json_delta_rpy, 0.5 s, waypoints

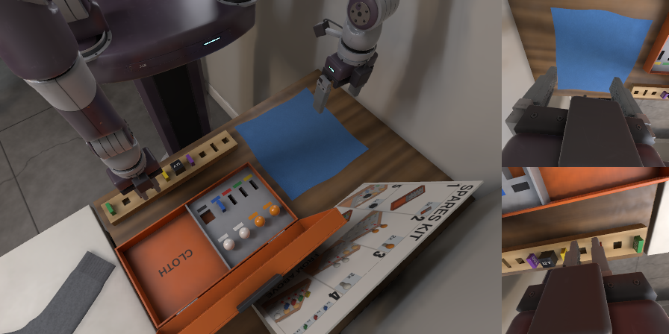R 328 -207 66, 1 0 -100, 12 -99 0, 23. L 394 267 192, 0 0 -100, 0 -100 0, 94. Base. Camera 698 -140 710, -41 24 -88, 50 87 0

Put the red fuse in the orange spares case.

{"right": {"position": {"x": -24.8, "y": -31.6, "z": -1.6}, "rotation": {"roll": 0.4, "pitch": 0.1, "yaw": 0.6}}, "left": {"position": {"x": 0.0, "y": 0.6, "z": -0.5}, "rotation": {"roll": 0.1, "pitch": -0.1, "yaw": 0.0}}}
